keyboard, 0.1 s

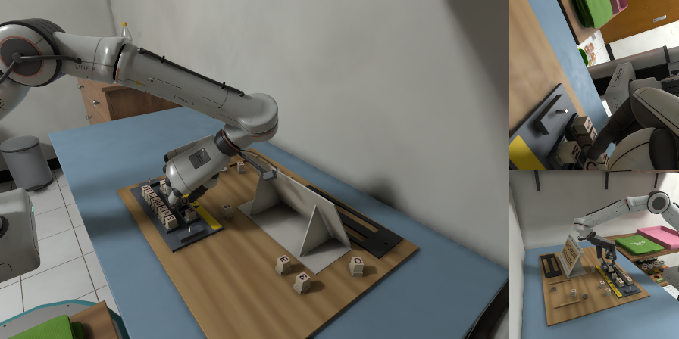R -173 448 628, -33 84 44, -80 0 -61, 4, tips 20 48 176, 23 86 178, 9 62 91, -14 58 81, -31 59 73. Base. Camera 511, 0 49 87, 100 0 0

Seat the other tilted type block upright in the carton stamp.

> a1 r1 w2 k3 l2 x4 middle 0 1 -1 ring 0 2 0 little 0 1 -1
